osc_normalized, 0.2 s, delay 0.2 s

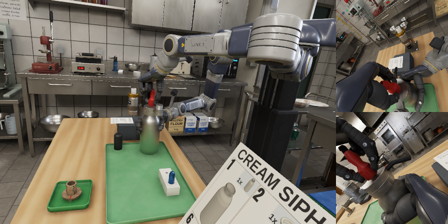R 482 21 957, 28 94 -18, 96 -28 2, 62, tips 15 11 124, 21 92 126, 5 83 124, -13 89 121, -27 97 106. L 476 -2 1057, -1 0 -100, -48 88 0, 20, tips 14 -28 124, 23 -63 125, 6 -63 125, -10 -43 56, -22 -42 51. Base. Camera 664 758 1266, -30 -90 -30, -95 29 9

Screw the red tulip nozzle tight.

[0.000, 0.000, 0.000, 0.000, 0.000, 0.000, 0.03, 0.000, 0.000, 0.000, 0.000, 0.000, 0.000, 0.000, 0.000, 0.000, 0.000, 0.000, 0.000, 0.000, 0.000, 0.000, -0.005, 0.003, 0.002, -0.004, 0.005, -0.569, 0.91, 0.001, 0.020, 0.008, 0.002, -0.007, 0.002, 0.000, -0.010, 0.008, 0.000, 0.000, 0.000, 0.000, 0.000, 0.000, 0.000, 0.000, 0.000]
